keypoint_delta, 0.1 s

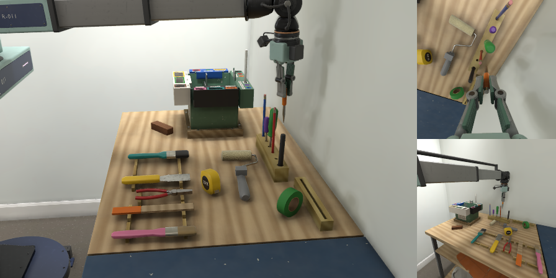R 205 329 1060, 4 100 0, 82 -4 57, 10. Base. Camera 560, 0 41 91, 100 0 0

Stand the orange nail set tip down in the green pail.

R505433529518500506502500494
